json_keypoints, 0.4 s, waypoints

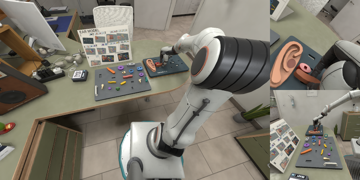R 661 -88 68, 4 0 -100, 98 20 4, 3, tips 20 49 176, 22 83 178, 9 64 89, -14 61 79, -31 60 72. Camera 13 156 602, 56 0 -83, 0 -100 0
{"arm": {"points": [656.2, -87.4, 187.8, 650.1, -90.1, 67.4, 672.6, -85.4, 68.3], "thumb": [20.1, 49.1, 176.0], "index": [22.5, 82.7, 177.6], "middle": [9.4, 64.1, 89.4], "ring": [-14.3, 60.8, 79.4], "little": [-31.4, 59.8, 72.1]}}

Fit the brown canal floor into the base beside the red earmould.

{"arm": {"points": [658.7, -87.1, 180.5, 651.8, -88.5, 60.3, 671.4, -84.6, 60.8], "thumb": [22.1, 63.1, 172.0], "index": [24.4, 68.9, 172.7], "middle": [9.3, 64.1, 89.2], "ring": [-14.5, 61.2, 78.9], "little": [-30.8, 59.8, 72.1]}}
